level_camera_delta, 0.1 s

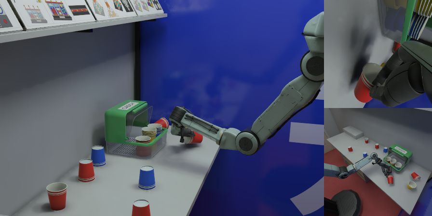R 149 664 1964, 70 45 55, -70 26 67, 0, tips 20 48 148, 23 62 150, 8 52 87, -13 48 77. Base. Camera 742, 0 26 97, 100 -1 0

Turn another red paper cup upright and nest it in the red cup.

R499462483490500516500t501509497i501491497m500500496r500500497
